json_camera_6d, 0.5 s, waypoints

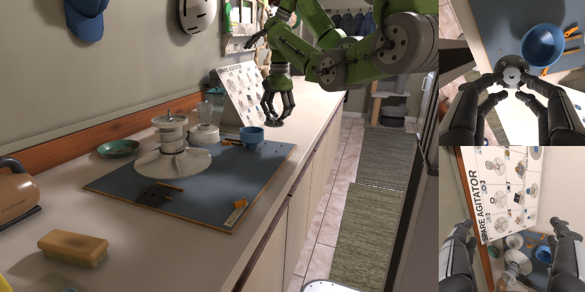R 177 -372 1159, -39 76 52, 79 56 -23, 126, tips 18 -74 147, 18 74 147, -18 74 147, -18 -74 147. L 201 -103 991, 3 93 37, -74 -23 63, 26, tips 18 20 147, 18 -21 147, -18 -14 145, -18 14 145. Base. Camera 1299, -3 -93 -36
{"right": {"position": [0.177, -0.372, 1.159], "rotation": [0.468, -0.326, 0.821, 0.794, 0.564, -0.228], "gripper": 0.126, "thumb": [0.018, -0.074, 0.147], "index": [0.018, 0.074, 0.147], "middle": [-0.018, 0.074, 0.147], "ring": [-0.018, -0.074, 0.147]}, "left": {"position": [0.201, -0.103, 0.991], "rotation": [-0.673, 0.290, -0.680, -0.739, -0.226, 0.635], "gripper": 0.026, "thumb": [0.018, 0.020, 0.147], "index": [0.018, -0.021, 0.147], "middle": [-0.018, -0.014, 0.145], "ring": [-0.018, 0.014, 0.145]}, "base": [0.000, 0.000, 0.000]}

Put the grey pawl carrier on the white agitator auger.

{"right": {"position": [0.177, -0.372, 1.159], "rotation": [0.468, -0.326, 0.821, 0.793, 0.564, -0.228], "gripper": 0.126, "thumb": [0.018, -0.074, 0.147], "index": [0.018, 0.074, 0.147], "middle": [-0.018, 0.074, 0.147], "ring": [-0.018, -0.074, 0.147]}, "left": {"position": [0.094, -0.151, 0.943], "rotation": [-0.351, 0.375, -0.858, -0.936, -0.152, 0.317], "gripper": 0.010, "thumb": [0.018, 0.012, 0.145], "index": [0.018, -0.010, 0.144], "middle": [-0.018, -0.010, 0.144], "ring": [-0.018, 0.010, 0.144]}, "base": [0.000, 0.000, 0.000]}
